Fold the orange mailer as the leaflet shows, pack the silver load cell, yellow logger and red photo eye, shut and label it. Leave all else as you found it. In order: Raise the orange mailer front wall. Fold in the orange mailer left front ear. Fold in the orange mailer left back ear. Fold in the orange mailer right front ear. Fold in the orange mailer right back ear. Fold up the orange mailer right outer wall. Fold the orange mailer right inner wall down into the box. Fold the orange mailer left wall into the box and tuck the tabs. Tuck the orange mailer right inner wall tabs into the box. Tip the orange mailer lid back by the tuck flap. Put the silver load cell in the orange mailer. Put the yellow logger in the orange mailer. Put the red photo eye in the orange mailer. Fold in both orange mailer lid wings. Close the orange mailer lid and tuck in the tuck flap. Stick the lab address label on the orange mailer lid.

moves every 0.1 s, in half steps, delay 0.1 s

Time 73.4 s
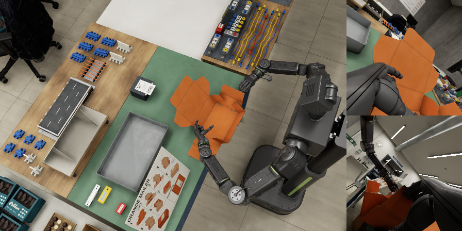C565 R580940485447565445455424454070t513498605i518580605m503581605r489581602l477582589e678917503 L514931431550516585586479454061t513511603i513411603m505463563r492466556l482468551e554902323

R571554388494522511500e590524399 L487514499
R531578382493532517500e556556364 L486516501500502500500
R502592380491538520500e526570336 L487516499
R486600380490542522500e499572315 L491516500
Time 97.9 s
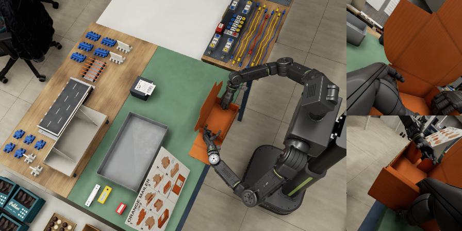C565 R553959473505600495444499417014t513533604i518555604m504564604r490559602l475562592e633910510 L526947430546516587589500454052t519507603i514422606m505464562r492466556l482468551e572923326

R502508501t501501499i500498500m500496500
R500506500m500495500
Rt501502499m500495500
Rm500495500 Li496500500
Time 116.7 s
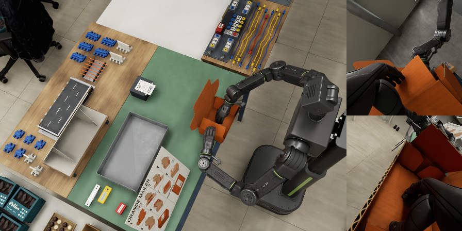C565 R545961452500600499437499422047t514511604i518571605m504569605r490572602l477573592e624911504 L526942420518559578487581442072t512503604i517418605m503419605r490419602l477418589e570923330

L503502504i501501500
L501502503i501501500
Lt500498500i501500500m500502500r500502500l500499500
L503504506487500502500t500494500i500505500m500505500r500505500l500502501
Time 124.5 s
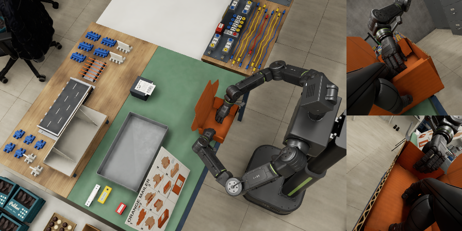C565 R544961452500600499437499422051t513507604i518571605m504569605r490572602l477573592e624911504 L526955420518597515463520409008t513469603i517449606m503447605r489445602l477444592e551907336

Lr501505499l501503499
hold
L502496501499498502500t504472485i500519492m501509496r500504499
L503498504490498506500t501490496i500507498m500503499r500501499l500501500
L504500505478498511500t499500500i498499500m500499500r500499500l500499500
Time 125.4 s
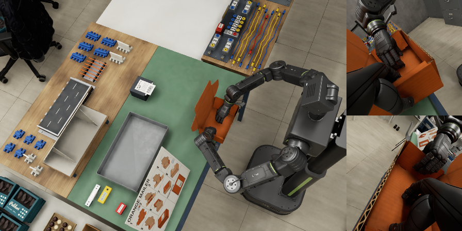C565 R545961452500600499437499422050t513508604i518572605m504570605r490572602l477573592e624911504 L526955421509600497462500408016t513473603i517445606m503444605r490443602l477442592e548904338

L503506504478500511500i500498500l500499500
Ll500501500
hold
Lt500499500i500505499m500502499r500505500l499505500
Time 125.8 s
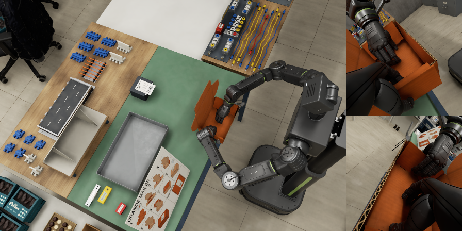C565 R545961452500600499437499422050t513508604i518572605m504570605r490572602l477573592e624911504 L526956421503599485463487408020t513474603i517443605m503441605r490440602l477441592e546902342

Lt501489498i500510498m501505499r500508500l499506500
Lt502478492i500516495m501508497r500509499
Lt504467482i500521491m501511496r500506498
Lt505466479i500519491m500509496r501507498
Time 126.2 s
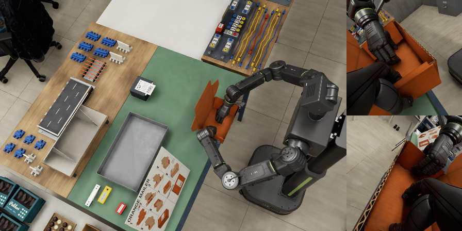C565 R544961452500600499437499422051t513507604i518571605m504569605r490572602l477573592e624911504 L526956421503599485463487408009t513470602i517450604m504447603r489447602l476446592e546902342

Lt505467479i498517492m500507497l500502500
Lt505467479i495517492m500507497l500503500
L504496502506500497500m500506498r500504499
L504496502513500493500t505466478r500505498
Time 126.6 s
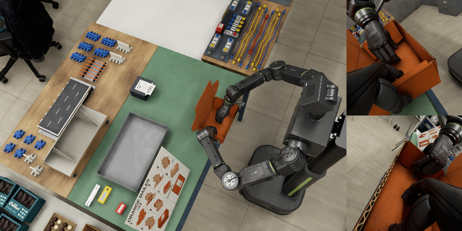C565 R544961452500600499437499422051t513507604i518571605m504569605r490572602l477573592e624911504 L526956420503599485463487408004t513468602i521453603m504450602r490449602l476449592e546902341

L502496501518500492500l501503499
L499494502519500490500
L499494502519500490500
L499494502519498490500
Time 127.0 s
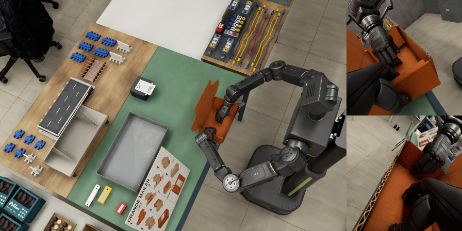C565 R544961452500600499437499422051t513507604i518571605m504569605r490572602l477573592e624911504 L526956420508600495462498408004t512467602i517452604m504450603r490449602l476449592e548903339

L502492501521498491500
L502492501521498491500
L499492502521498491500t508467478m500507497l502503499
L499492502521498491500e504504493
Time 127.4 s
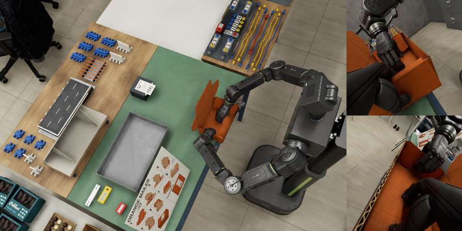C565 R544961452500600499437499422051t513507604i518571605m504569605r490572602l477573592e624911504 L526956420514599506462511408003t512467602i517452604m504450603r490449602l476448592e550905337

Le503502495
Ll501503500
hold
Li500517492
Lr500504499l500504499
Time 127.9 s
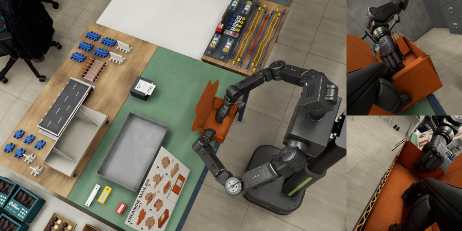C565 R544961452500600499437499422051t513507604i518571605m504569605r490572602l477573592e624911504 L526956420517598512462517409003t512467602i517452604m503451603r490450601l477447592e550906336

hold
L500494504499496502500i503516493
L500494504493496505500r500505498
L500496504489496508500l500503500
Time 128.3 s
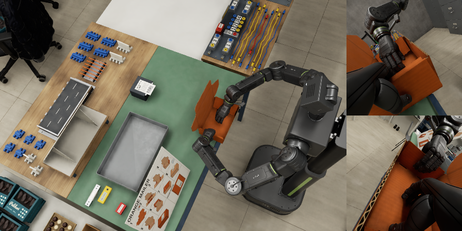C565 R544961452500600499437499422051t513507604i518571605m504569605r490572602l477573592e624911504 L526956420517598511462517409004t512468602i514452604m503451603r489450602l477448591e550906336

L500498504486496508500
L502498505486498508500
L502500505486498508500l500504499
L502502505484498507500
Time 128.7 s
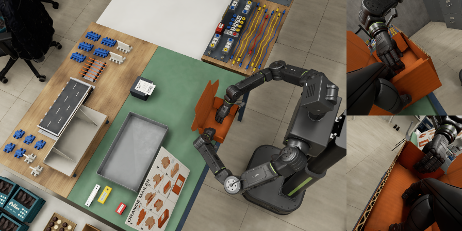C565 R544961452500600499437499422051t513507604i518571605m504569605r490572602l477573592e624911504 L526956420512599503462507408004t512467602i514452604m503451603r489450602l476448592e549904337

L502504505484498507500
L500504504489498508500
hold
hold
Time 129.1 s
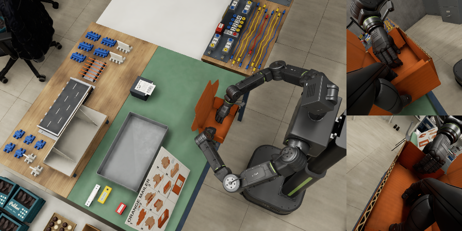C565 R544961452500600499437499422051t513507604i518571605m503569605r490572602l477573592e624911504 L526956420508600495461498408004t512468602i514452604m503451603r489450602l476449591e548903339

Lt509466477r501504499l499503500
hold
hold
L499506502502498496500t507471483i503512495m501505498l499501500
L499510502505498496500t506475487i503510496m501503498r500503499
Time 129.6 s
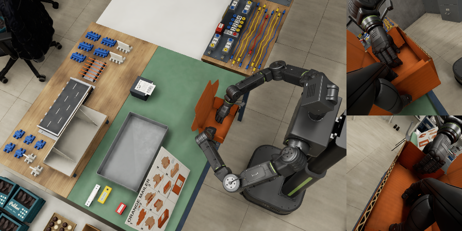C565 R544961452500600499437499422051t513507604i518571605m503569605r490572602l477573592e624911504 L526956420507600494461497408004t512468602i514452604m503451603r490450602l476450592e547903339

L499512502507498495500t506478489i502508497m500502499
L502514501507498495500t505480491i500505498r500502499
L502516501507498495500t504482492i500504499m500501500
L502518501507498495500t504483493
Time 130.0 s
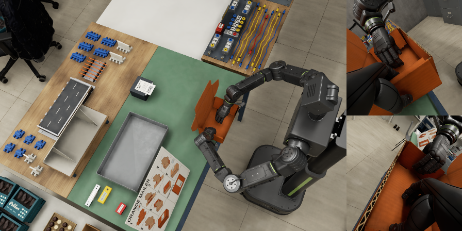C565 R545961452500600499437499422051t513507604i518571605m503569605r490572602l477573592e624911504 L526956420509600499462502408004t514468602i518452604m503450603r489450602l476449592e548904339

L502518501t503484494i499504499r500501500
Lt503485494l500502499
Lt502486494
L504510502i500504499l501503499
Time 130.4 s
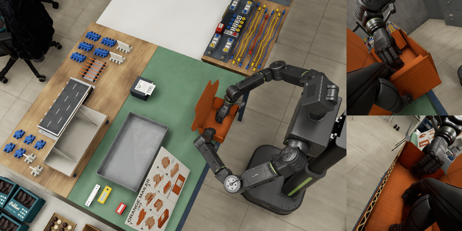C565 R545961452500600499437499422051t512507604i518571605m504570605r490572602l477573592e624911504 L526958420511599502462506408005t514468602i517451605m504450603r489449602l476448592e549905338

Lt502487495r500502499l501504499
L504510502
L504514502l501503499
L504520502i500503499m500501500
L504524502r500501500
L504522502t501486495l500502500
L504520502
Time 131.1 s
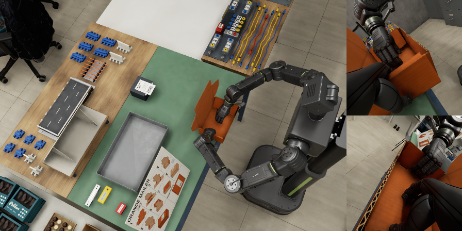C565 R545961452500600499437499422051t512507604i518571605m504570605r490572602l477573592e624911504 L526959420511599502462506408005t514469602i518451605m504450604r489449602l477449591e549905339

L504522502m500501499
L502524501i499507497m500501500r501502499l501502500
L502526501
L503526499
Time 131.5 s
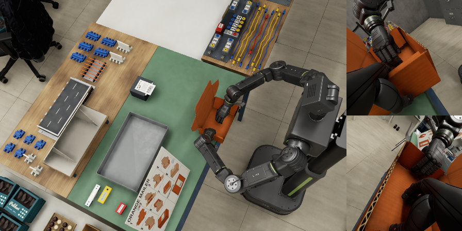C565 R545961452500600499437499422051t512507604i518571605m503570605r490572602l477573592e624911504 L526960421510600502462506408005t514469603i518452604m504450603r489449602l476449592e549906339

L503526499r500501500
hold
hold
Lt500487495i500505498
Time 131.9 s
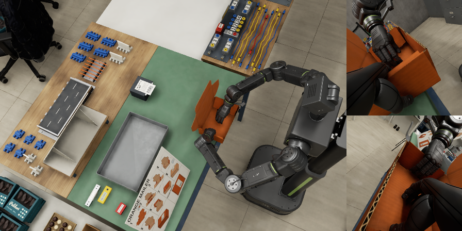C565 R545961452500600499437499422051t512507604i518571605m503571605r490572602l477573592e624911504 L526960421509600502462506408005t514470603i517453604m504450604r490450601l476449592e549906339

L503528499t500489496i500503499m500499500
L503530499t500491497
L503530499t500492497i500502499m500498500
L504530497t500492498i500501500
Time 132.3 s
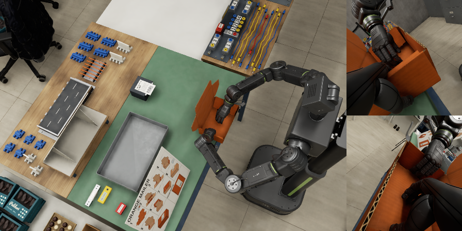C565 R545961452500600499437499422051t512507604i518571605m503571605r490572602l477573592e624911504 L526960421508600503462505408007t514470603i517453604m504450604r490450601l476449592e550906339

L504530497t500493498
L502532496
hold
L502532496t500493498
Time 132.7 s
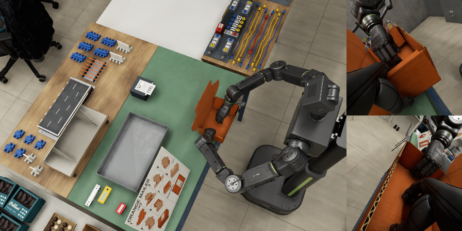C565 R545961452500600499437499422051t512508604i518571605m503571605r490572602l477573592e624911504 L526961421507600503461505408008t514472603i517453604m504448604r490450601l476450592e550906339

hold
L503532495
L503534495
Li500499500
hold
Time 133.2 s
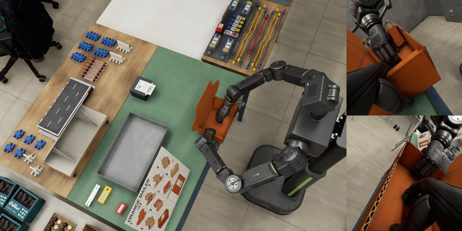C565 R545961452500600499437499422051t512508604i518571605m503571605r490572602l477573592e624911504 L526961421507600503461505408009t514472604i517453604m504448604r490450601l475450592e550906339

hold
R498510499
R497502494 L503526495t501487496i500504499m500501500
R495488488498498499500 L501524494t502480492i500507497m500503499r500501500
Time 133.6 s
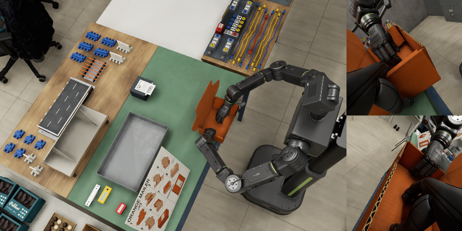C565 R545961452500600499437499422051t512508604i518571605m503571605r490572602l477573592e624911504 L526961421506600503461505408010t514472604i517452604m504448604r490450601l475451592e550906339

R493466487494490494500 L501522494
R493442492490484490500 L503518495t502479492i500507498m500503500r500501500l502501500
R494428499488482489500t500499500m500501500l500503499 L504516497m500502500
R496422503491486491500t500498500 L504514497i499508497r500502499
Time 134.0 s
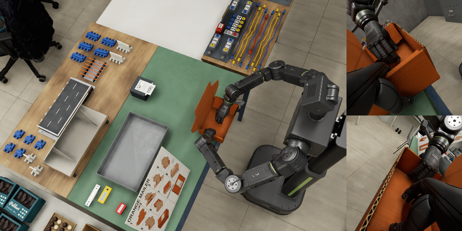C565 R544956451503600496441499419051t513508605i518571605m504571606r490572602l477573592e621909504 L525961421507600503461505408005t514470603i518453604m504451603r490451602l476450592e550906339

R498422508494492494500 L504514497
R503424515496496498500t499492500 L504514497
R512438532497500501500t499488500
R519456549496500503500t498488500
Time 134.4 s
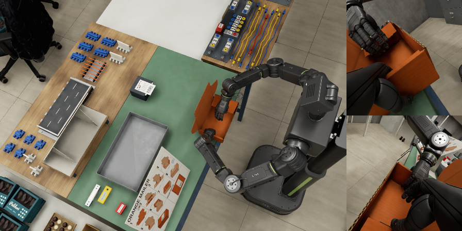C565 R544943451507599492446497416045t514514604i518571605m504572606r490572602l477575592e618904506 L526961421509600502462506408005t514470603i517453604m504451603r490451601l476451592e550906339

R525476562t498492499
R527490567496500503500t499500500
R529502568496500503500t500503500
R526514565t501504500
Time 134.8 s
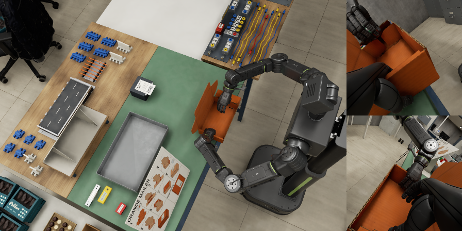C565 R547937461505599490446495416056t512503604i518571605m504572606r490572602l477575592e624901511 L526961421509600502462505408005t513470603i517453604m504451603r490451601l476451592e550906339

R518536546496500500500t501503500
R510558524496500500500
R500572504497500501500
R497572494e501522487
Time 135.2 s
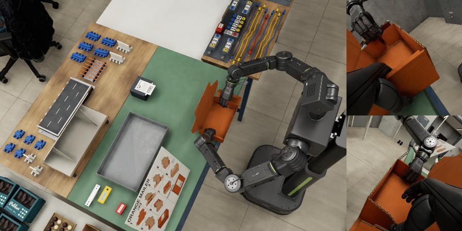C565 R551942470505599487446492416052t512507604i518571605m504572606r490572602l477575592e631903514 L526961421509600501462505408005t513470603i517453604m504452603r490451601l476451592e550906339

R497550494
R499526497t500499500
hold
R501502498
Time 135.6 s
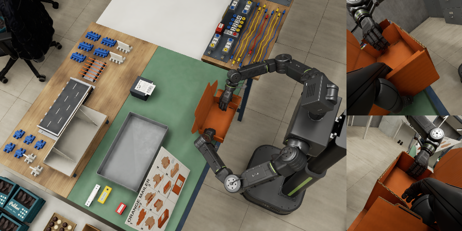C565 R550951469504599487446491416052t513507604i518571605m504572606r490572602l477575592e630906512 L526961421509600502462505408005t513470603i517453604m504451603r490451601l476451592e550906339

hold
R501494498t500498500i500503500m500502500r500503500
R499462497500498500500t500492500i500509500m500508500r500508500l500506498
R496426495499496502500t500491500m500508500r500508500l500507497
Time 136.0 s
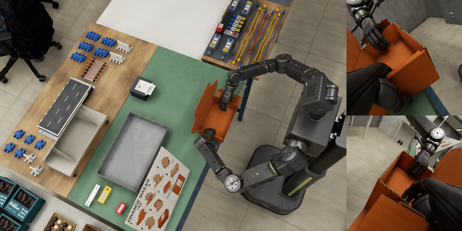C565 R551951469504599487446492416053t513506604i518572605m504572606r490573602l477575592e631906512 L526961421509600502462505408005t513470603i517453604m504451603r490451601l476451592e550907339

R494400494496496503500
R497394496494498503500t500497500i500502500
R502398508487502511500r500501500 L502514496496500498500
R510410524480508519500 L504514497494500499500
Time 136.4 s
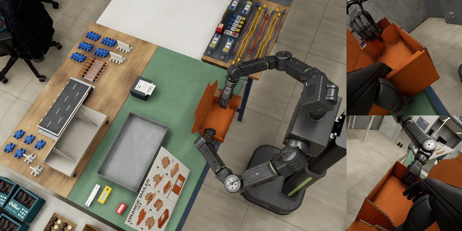C565 R550937468503599486448489415070t512498604i518580605m504580606r490581602l477579590e629901514 L526961421509600502462505408005t513470603i517453604m504451603r490451601l476451592e550907339

R520436543474514527500 L504514497492498498500
R526460556468516530500 L504512497492498498500
R530486562463514534500l499502499 L504512497492498498500
R532504563460512535500 L502512496491500500500
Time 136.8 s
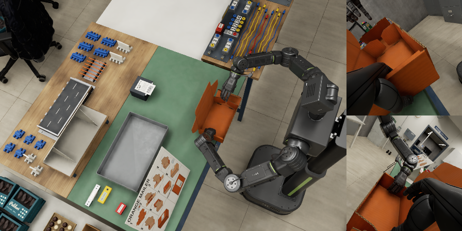C565 R552923474488595472445470422071t512497604i518581605m504580606r489581602l477580590e639900519 L526961421508600499462502408005t513470603i517453604m504451603r490451601l476451592e549906340

R531518560458508534500 L502512496
R530526558460504531500 L502512496494500499500
R522524539472502521500e533528482 L502512496495498497500
hold
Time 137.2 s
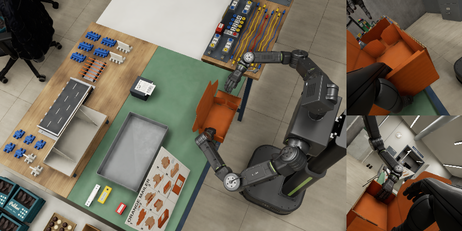C565 R557924484468581452451442435071t512497604i518581605m504580606r489581602l477579590e653906517 L526961421506600495461498408005t513470603i517453604m504451603r490451601l476451592e549906340

R503506504495502504500 L503512495497498496500i500508497r500501500l500501500
hold
hold
R509512505496512507500t500497500i500503500m500504500r500503500l499505498
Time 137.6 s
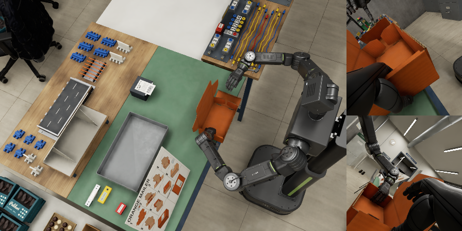C565 R558926487463576447453435440071t512497604i518581605m504580606r489581602l477579590e655907516 L526961421506600494462497408005t513470603i517453604m504451603r489451601l476451592e548905341

R516524513491524513500t500492499i500508499m500509500r500509500l499508496
R524532518486534517500l499508496
R525534521485538519500
R524538518485538519500
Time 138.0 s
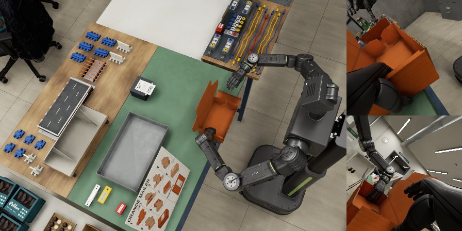C565 R560929489453571448451430448081t512491604i518588605m504588606r489589602l476584588e662910513 L526961421506600494462497408005t513470603i517453604m504451603r489451602l476451592e548905341

R521546516486538522500l500502499
R519560511486536522500e543562426
R516574504486534522500e528568412
R504580489486528522500e505570407
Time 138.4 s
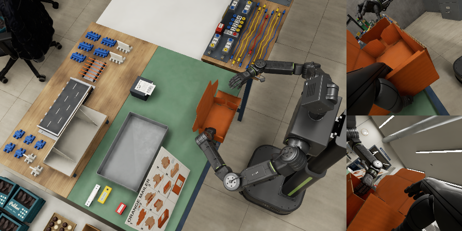C565 R563936492433559455451419467081t512490603i518589604m504589606r489590602l476588586e672919503 L526961421506600494462497408005t513470603i517453604m504451603r489451602l476451592e548905341

R489576474489522519500e482568404
R481554464493512512500e473554421
R477528462
R479508463
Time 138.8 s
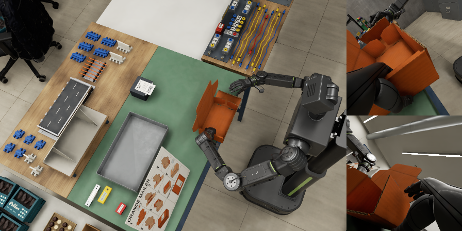C565 R562949489421547461457412479081t512490603i518589604m504589606r489590602l476588586e671931487 L526961421506600494462497408005t513470603i517453604m504451603r489451602l476451592e548905341

R478500465 L502512496
R481488472502494501500
R485476478502488501500
R482466479503478495500
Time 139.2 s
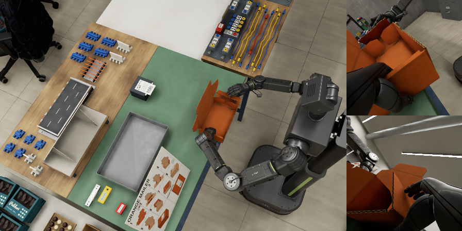C565 R558950484421547461458412479081t512490603i518589604m504589606r489590602l476588586e669933484 L526961421506600494462497408005t513470603i517453604m504451603r489451602l476451592e548905341

R479464475506472489500
R476466473508466489500 Ll502501499
R474470468508466489500
R474476465509468487500
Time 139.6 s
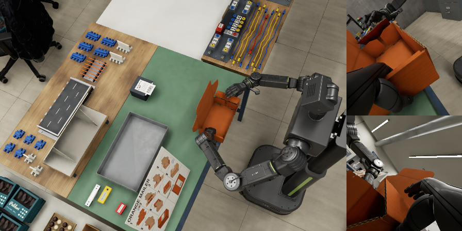C565 R555944479430551451458414470081t512489603i518589604m504589606r489590602l476588586e664930491 L526961421506600494462497408005t513470603i517453604m504451603r489451602l476451592e548905341

R472482460512470486500t501500500e447470546
R472488460516472484500t501501500e446468544
R476494461519476483500
R483498472514484487500t500503501
